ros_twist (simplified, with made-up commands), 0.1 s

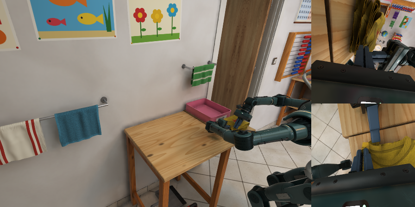R 413 192 65, -1 56 -83, 100 2 0, 5. L 450 231 53, -1 -94 -34, -1 -34 94, 2. Base. Camera -198 1265 762, 77 -48 -43, -52 -85 1

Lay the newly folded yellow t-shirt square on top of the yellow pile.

right_twist: {linear: {x: 0.003, y: 0.000, z: -0.014}, angular: {x: 0.00, y: 0.00, z: 0.00}}
right_gripper: {position: 0.008}
left_twist: {linear: {x: -0.011, y: -0.011, z: -0.009}, angular: {x: 0.00, y: 0.00, z: 0.00}}
left_gripper: {position: 0.000}
cmd_vel: {linear: {x: 0.000, y: 0.000}, angular: {z: 0.00}}
